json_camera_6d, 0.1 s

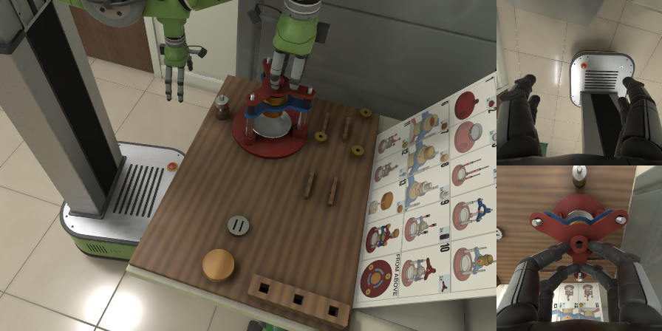R 78 -170 739, -6 58 81, 30 -77 57, 26, tips 19 -20 146, 18 21 146, -18 8 142, -18 -7 143. L -220 -271 1200, -6 58 81, -11 80 -58, 126, tips 18 74 147, 18 -74 147, -18 -74 147, -18 74 147. Base. Camera 1526, 6 -58 -81
{"right": {"position": [0.078, -0.170, 0.739], "rotation": [-0.951, -0.281, 0.126, 0.301, -0.766, 0.568], "gripper": 0.026, "thumb": [0.019, -0.020, 0.146], "index": [0.018, 0.021, 0.146], "middle": [-0.018, 0.008, 0.142], "ring": [-0.018, -0.007, 0.143]}, "left": {"position": [-0.220, -0.271, 1.200], "rotation": [0.992, 0.128, -0.017, -0.114, 0.804, -0.583], "gripper": 0.126, "thumb": [0.018, 0.074, 0.147], "index": [0.018, -0.074, 0.147], "middle": [-0.018, -0.074, 0.147], "ring": [-0.018, 0.074, 0.147]}, "base": [0.000, 0.000, 0.000]}

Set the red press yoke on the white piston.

{"right": {"position": [0.084, -0.183, 0.718], "rotation": [-0.944, -0.297, 0.146, 0.326, -0.756, 0.568], "gripper": 0.039, "thumb": [0.019, -0.028, 0.146], "index": [0.018, 0.030, 0.146], "middle": [-0.018, 0.023, 0.145], "ring": [-0.018, -0.023, 0.146]}, "left": {"position": [-0.220, -0.271, 1.200], "rotation": [0.992, 0.128, -0.018, -0.114, 0.805, -0.583], "gripper": 0.126, "thumb": [0.018, 0.074, 0.147], "index": [0.018, -0.074, 0.147], "middle": [-0.018, -0.074, 0.147], "ring": [-0.018, 0.074, 0.147]}, "base": [0.000, 0.000, 0.000]}
